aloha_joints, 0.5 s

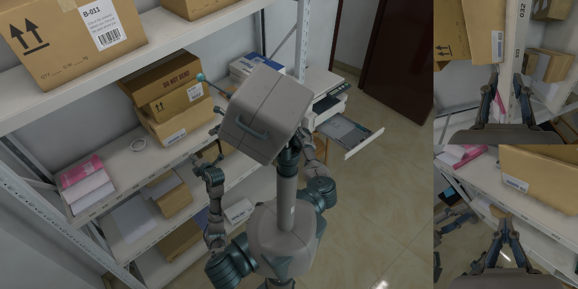R joints 75 37 -42 109 -112 79 21, 568 -103 682, 63 53 -57, 64 -77 0, 0. L joints 37 -11 -30 125 -24 -97 109, 538 39 620, 94 -1 -33, -33 -1 -94, 30. Torso joints 549. Base. Camera -303 301 1581, 63 -30 -72, -57 -81 -16
[0.646, -0.186, -0.521, 2.177, -0.416, -1.697, 1.894, 0.32, 1.312, 0.645, -0.737, 1.901, -1.956, 1.383, 0.362, 0.00, 0.549, 0.000, 0.000, 0.000]

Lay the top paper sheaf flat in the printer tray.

[0.648, -0.190, -0.527, 2.173, -0.421, -1.697, 1.896, 0.32, 1.308, 0.652, -0.733, 1.903, -1.952, 1.381, 0.358, 0.00, 0.549, 0.014, 0.160, 0.001]
